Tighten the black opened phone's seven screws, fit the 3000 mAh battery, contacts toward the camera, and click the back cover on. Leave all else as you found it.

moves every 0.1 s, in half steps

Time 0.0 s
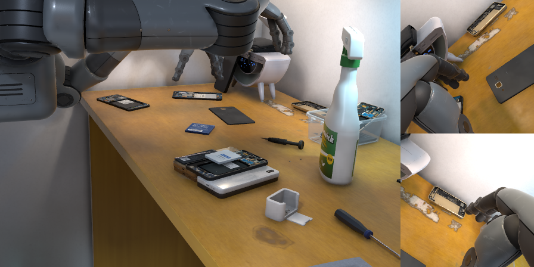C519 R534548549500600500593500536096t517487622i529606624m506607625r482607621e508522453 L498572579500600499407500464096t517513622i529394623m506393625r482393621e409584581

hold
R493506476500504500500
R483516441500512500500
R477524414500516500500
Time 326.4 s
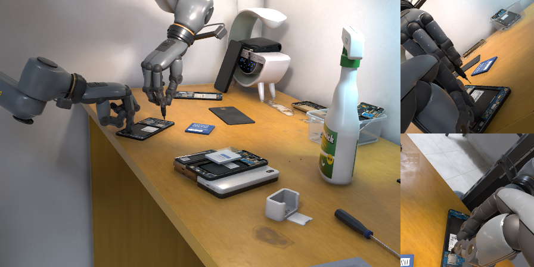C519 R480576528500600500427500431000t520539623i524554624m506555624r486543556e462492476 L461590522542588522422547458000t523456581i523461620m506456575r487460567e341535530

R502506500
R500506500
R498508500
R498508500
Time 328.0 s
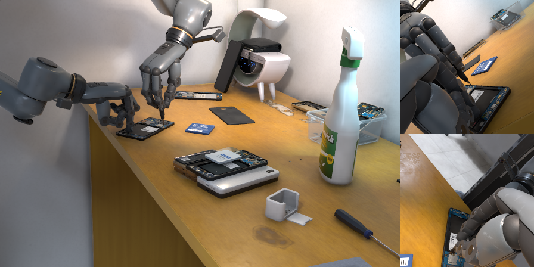C519 R479578528500600500427500431000t520539622i524554624m506555625r486543556e462493477 L461590522542588522422547458000t523456581i523461620m506456575r487460567e341535530

Rt500516494
Rt499515494i499492497
Rt500516494 Li500504498
Rt499515494
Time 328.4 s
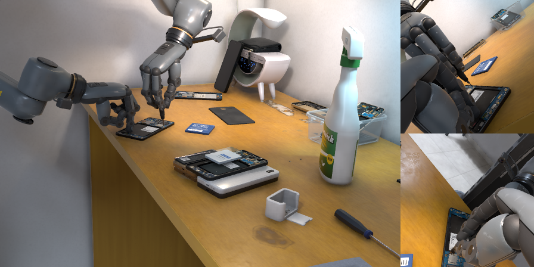C519 R479578528500600500427500431000t520539622i524554624m506555625r486543556e462493477 L461590522542588522422547458000t524456581i523461619m506456575r487460567e341535530

Rt500516494
Rt500519492i499490496m500489494 Li500504498
Rt500516494i499492497m500490495 Li500505498
Rt499515494
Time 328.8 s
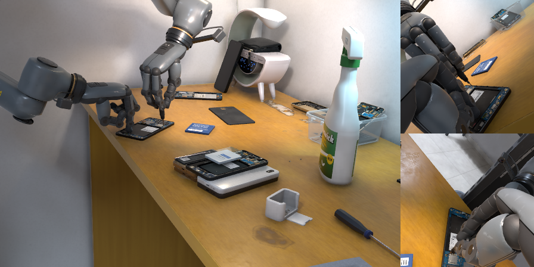C519 R479578528500600500427500431000t520539622i524554624m506555625r486543556e462493477 L461590522542588522422547458000t523456581i523461620m506456575r487460567e341535530

Rt500516494
R502504500502516500500t500515494 Li500504497
R501506502502546500500e509500481 Li500504498
R501508502500578502500t500517492i499491496m500489494
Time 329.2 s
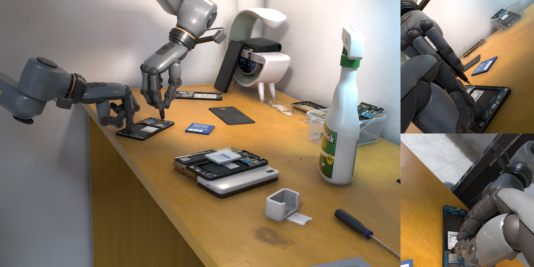C519 R479578528500600500414500449000t520539623i524554624m506555625r486543556e463493475 L461590522542588522422547458000t523456581i523461620m506456575r487460567e341535530

R501508502500600502500t500520492i499490496m500488494 Li500503498
R501508502500612500500t501522490i499488495m500487493e531508407
R503506503502618500500i499489495e530506390 Li500503498
R503508503501618502500
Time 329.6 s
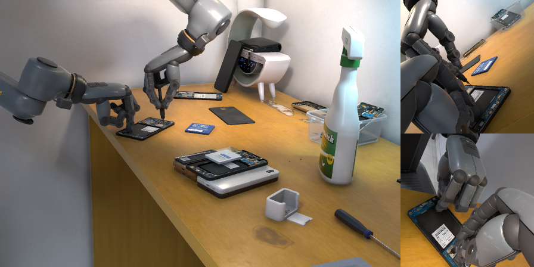C519 R478578529501600500404501528000t520540622i524553624m506555624r486543556e468494457 L461590522542588522422547458000t523456581i523461620m506456575r487460567e341535530

R506508501501618502500
R506506501501610502500e503494394
R506508499502598500500 Li500504498
R504508501502588500500
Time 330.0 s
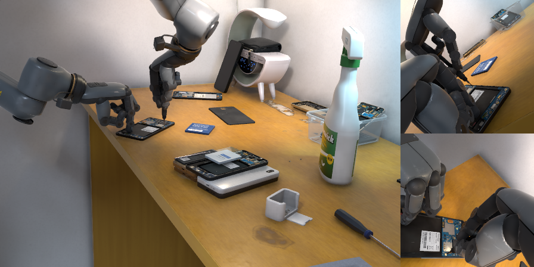C519 R479578530501600499450501587000t520540622i524554624m506555624r486543556e469493436 L461590522542588522422547458000t523456581i523461620m506456575r487460567e341535530

R502508499501580502500
R502508499501576502500e483516453
R502508500502574500500e467542455
R500508500502576500500e450570459
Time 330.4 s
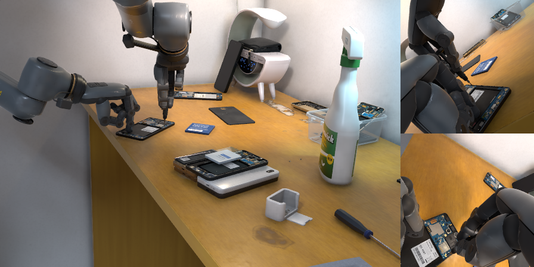C519 R480578530500600500504500600000t520540622i524554624m506555624r486543556e466495426 L461590522542588522422547458000t523456581i523461620m506456575r487460567e341535530

R502508500500584500500
R504508499500594500500
R505508497500606500500
R505508497500614500500e415592535
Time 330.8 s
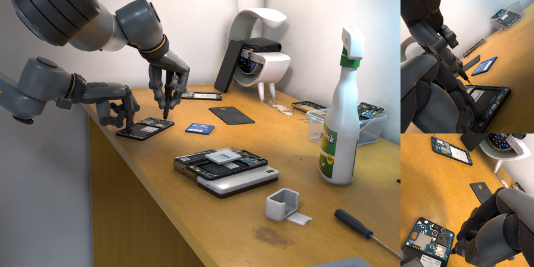C519 R480578530499600500568500573000t520540622i524554624m506555624r486543556e451515423 L461590521542588522422547458000t523456581i523461620m506456575r487460567e341535530

R503508497500618500500e424578560
R501508496500618500500e432564580
R501508496498618500500e438548598
R499508496498618500500e445532610
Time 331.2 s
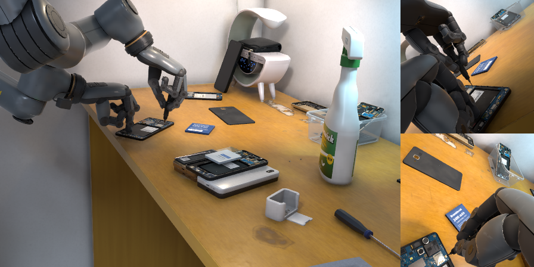C519 R481578529500600501600500496000t520540622i524554624m506555624r486543556e437528439 L461590522542588522422547458000t523456581i523461620m506456575r487460567e341535530

R497508497498616500500e451518618
R494508499498610501500e461504612
R496508499498570501500
hold
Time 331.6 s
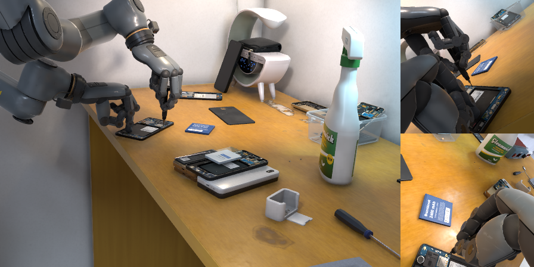C519 R480578528500600500579500438000t520540622i524554624m506555624r486543556e429530459 L461590522542588522422547458000t523456581i523462619m506456575r487460567e341535530

R500508500
hold
hold
hold
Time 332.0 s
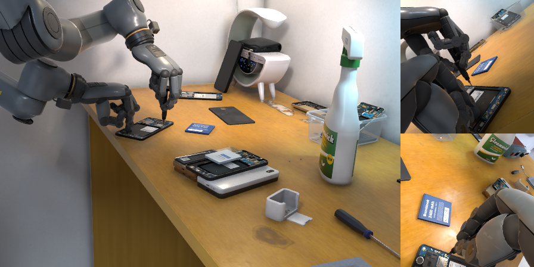C519 R480578528500600500579500438000t520540622i524554624m506555624r486543556e429530460 L461590522542588522422547458000t523456581i523462619m506456575r487460567e341535530

hold
hold
hold
hold
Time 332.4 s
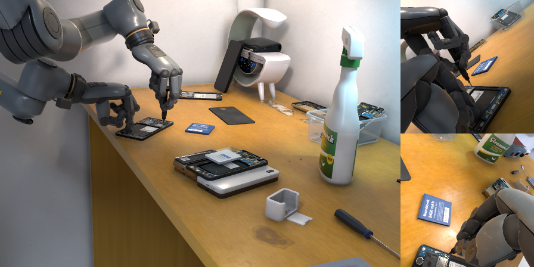C519 R480578528500600500579500438000t520540622i524554624m506555624r486543556e429530460 L461590522542588522422547458000t523456581i523462619m506456575r487460567e341535530

hold
hold
R502496500
R502486500500498500500
